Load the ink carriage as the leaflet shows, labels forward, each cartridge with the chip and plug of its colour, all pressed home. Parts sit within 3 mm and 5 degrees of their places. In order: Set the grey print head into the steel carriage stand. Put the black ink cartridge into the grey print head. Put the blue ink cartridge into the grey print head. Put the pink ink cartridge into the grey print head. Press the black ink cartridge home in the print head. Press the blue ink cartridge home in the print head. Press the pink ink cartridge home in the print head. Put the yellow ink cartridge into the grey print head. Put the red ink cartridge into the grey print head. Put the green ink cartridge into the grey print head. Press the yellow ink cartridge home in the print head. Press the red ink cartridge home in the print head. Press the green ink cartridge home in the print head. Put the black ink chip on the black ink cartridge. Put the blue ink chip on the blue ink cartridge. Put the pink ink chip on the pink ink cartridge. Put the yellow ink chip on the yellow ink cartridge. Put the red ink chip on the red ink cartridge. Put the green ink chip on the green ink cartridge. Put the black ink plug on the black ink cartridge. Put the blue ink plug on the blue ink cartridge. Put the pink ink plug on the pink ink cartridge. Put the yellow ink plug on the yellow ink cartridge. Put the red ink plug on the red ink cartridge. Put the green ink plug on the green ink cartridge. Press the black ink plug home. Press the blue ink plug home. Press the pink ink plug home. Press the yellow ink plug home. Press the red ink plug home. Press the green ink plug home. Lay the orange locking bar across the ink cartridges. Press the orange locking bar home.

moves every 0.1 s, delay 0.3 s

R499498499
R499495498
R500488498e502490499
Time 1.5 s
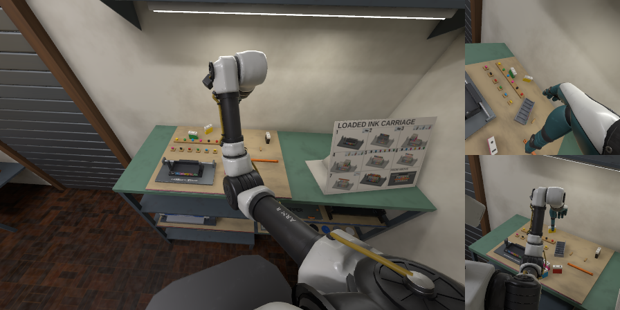C546 R504584380500600500470500595096t515488623i521606624m504606625r487607622l472604602e513598310

R500479498501500500500e502480498
R500470498e502472498
R499471498e502472499
R499474499e502474499
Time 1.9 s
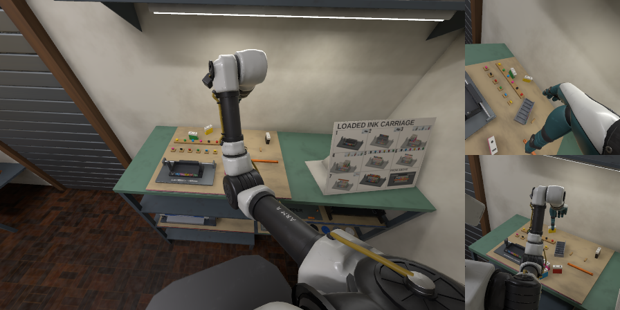C546 R503583381500600500470500595096t515488623i521606624m504606625r487607622l472604602e512597311

R499478499e503477498
R499481499e503479497
R499482499e503479497
R499488499500500500500e503486496
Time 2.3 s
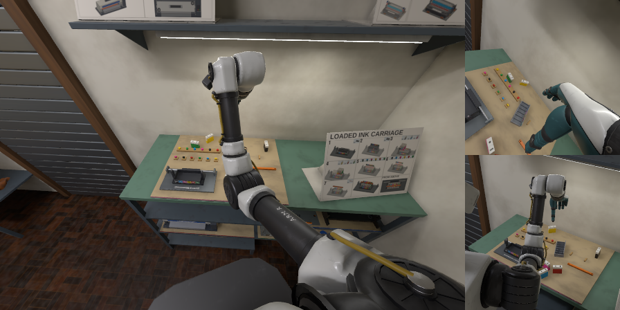C544 R502583383500600500469500595096t515488623i521606624m504606625r487607622l472604602e512596314

hold
hold
hold
hold
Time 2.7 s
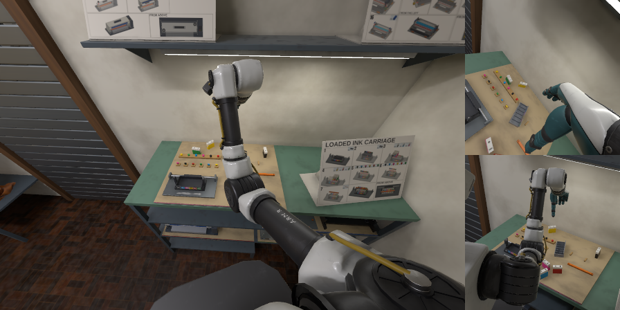C544 R502586385500600500469500595096t515488623i521606624m504606625r487607622l472604602e512598313

hold
hold
Ri501500500r500492501l500499501
Ri502500500m501500500r500462496l502480507
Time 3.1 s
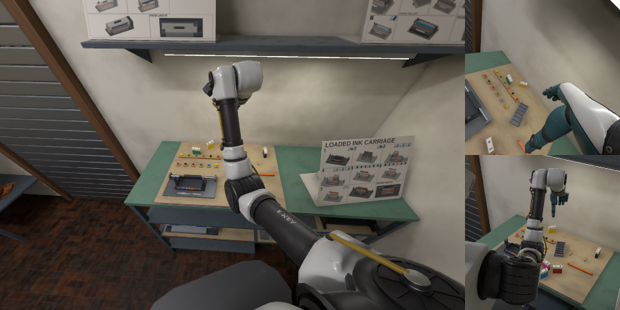C544 R502586385500600500469500595096t515488623i521606624m504606625r487607622l472604602e512598313

Rm502500500r502437471l505448498
Rm502500500r502447450l507438471
Ri501500500r502475452l505460452
Rr501496474l502487464
Rl500500483
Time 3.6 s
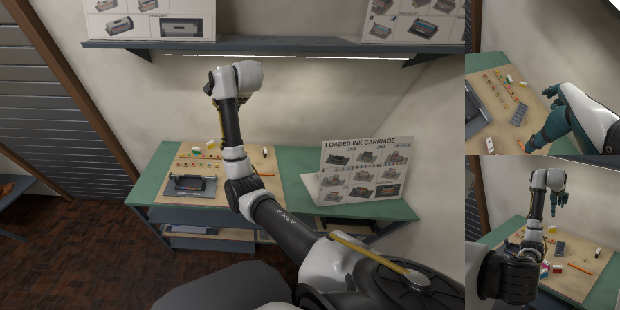C544 R502585385500600500469500595096t515488623i523605624m505606625r488552605l475564607e512598313

Rr500500498
R501500499500501500500r500500498l500501497
R506506501499504500500
R517518504498509501500
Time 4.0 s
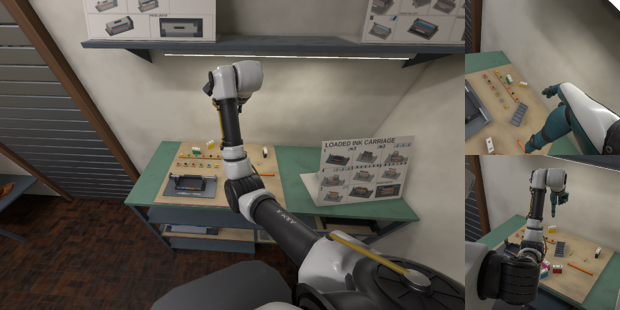C544 R502585385500600500469500595096t515488623i524605624m506606625r490540568l478538563e512598313

R530532507497516501500
R543544508496522501500
R554552507497526501500
R561555504498528500500
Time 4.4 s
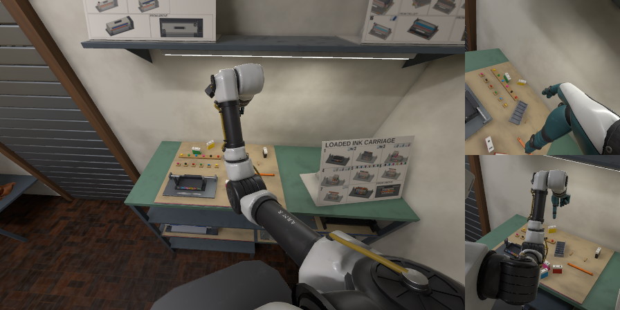C544 R507591386499600498478502598096t515488623i524605624m506606625r490540566l478539560e518603313

R565553500500528499500
R565548496501527498500
R560541493502524497500
R552533492503520497500
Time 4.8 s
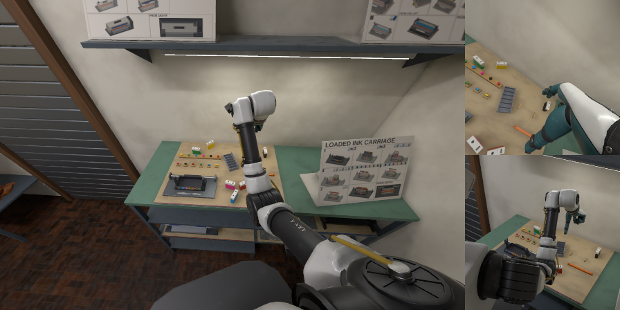C544 R526610389496600495510506599096t515488623i524605624m506606625r490540566l478539560e530613309

R541523493503515497500
R526513494502510497500
R512505496501505498500
R503500498
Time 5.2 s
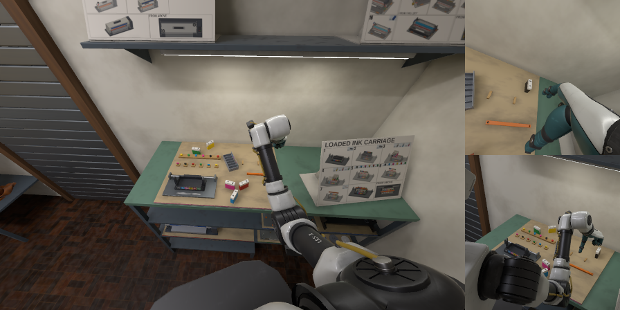C544 R553630387498600499546502589096t515488623i524605624m506606625r490540566l478539560e552624298

hold
hold
hold
hold
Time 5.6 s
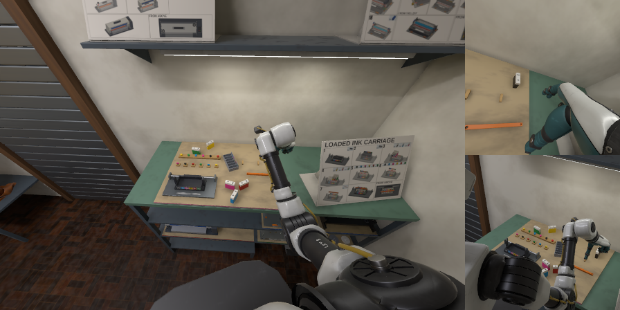C544 R558632386500600500551500586096t515488623i524605624m506606625r490540566l478539560e554625296

R499497498
R499496498
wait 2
R499498498
hold
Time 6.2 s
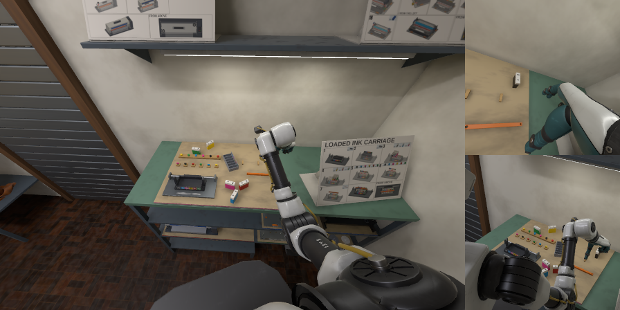C544 R558632386500600500551500586096t515488623i524605624m506606625r490540566l478539560e554625296

B501505507
R499498499 B504515522
B508527540
B510537555
B511544564
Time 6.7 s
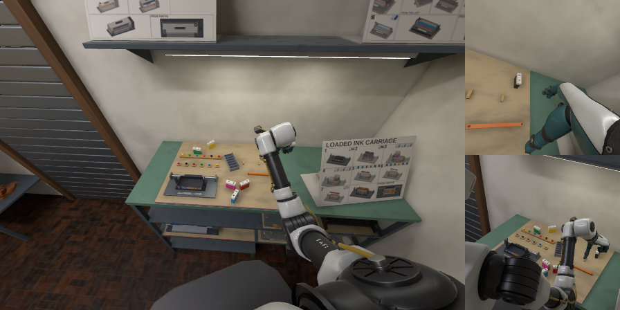C544 R557632386499600500551500586096t515488623i524605624m506606625r490540566l478539560e552625297

B512548569
B512546567
B510539558
B507529544
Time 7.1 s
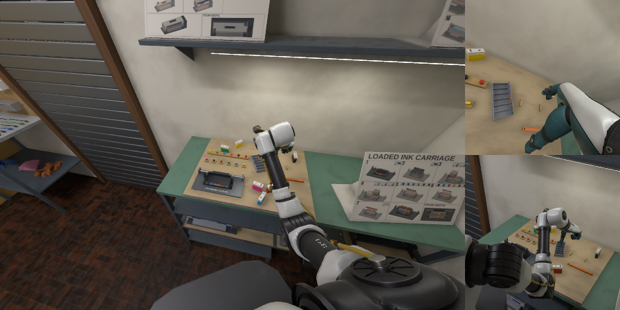C544 R557632385500600500551500586096t515488623i524605624m506606625r490540566l478539560e553625296

B505518527
hold
hold
hold
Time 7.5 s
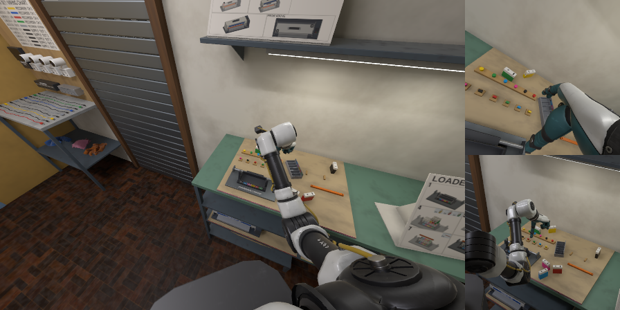C544 R560631385501600500551500586096t515488623i524605624m506606625r490540566l478539560e557625296

hold
hold
hold
hold
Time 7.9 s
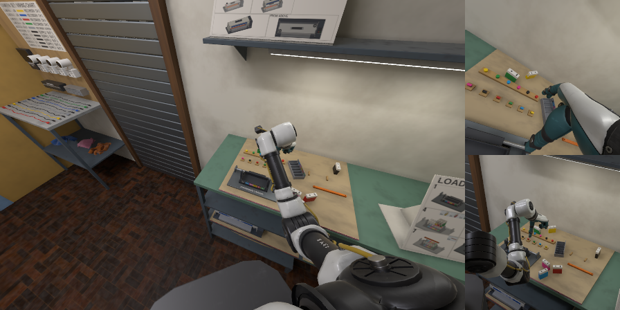C544 R558632386500600500551500586096t515488623i524605624m506606625r490540566l478539560e554624296

hold
hold
R510500501500509500500t500510501i500487501m500489500
R520503503500519500500t500512501m500488500
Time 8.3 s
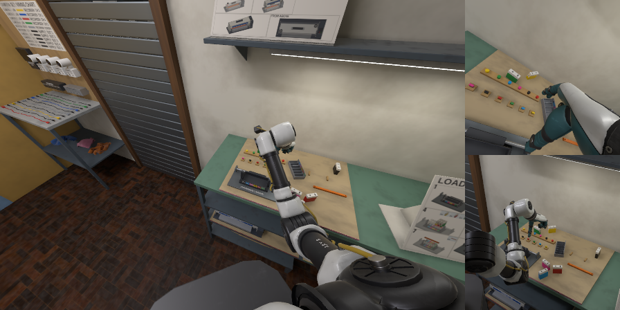C544 R558632386500600500551500586096t515488623i524605624m506606625r490540566l478539560e554624296

R535506506500532500500t500507501i500494500m500489500
R548508508500542500500t500505500i500498500
R555510509500548499500t500505501i500497500
R554513509500547499500t500517501i499490501m500494500r500501498l501500498
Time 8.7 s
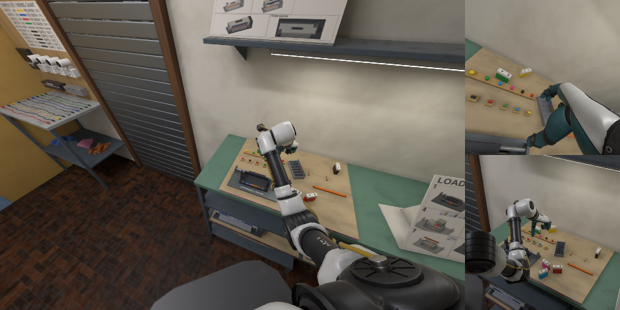C544 R566634387499600500571501571081t515498624i524593625m506595625r490540566l478539560e556622299

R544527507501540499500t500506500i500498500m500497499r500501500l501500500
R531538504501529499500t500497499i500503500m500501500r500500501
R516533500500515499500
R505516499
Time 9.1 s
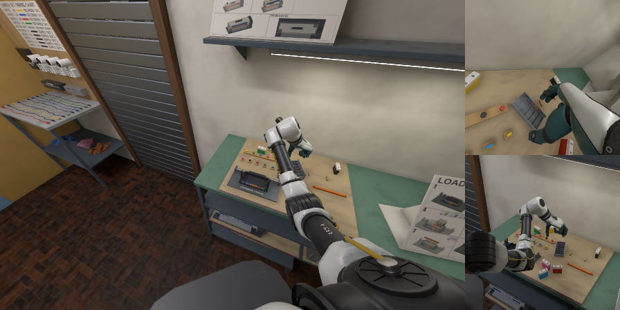C544 R587641391499600500599501515063t515510625i523587626m506589625r490541565l479539559e558613309

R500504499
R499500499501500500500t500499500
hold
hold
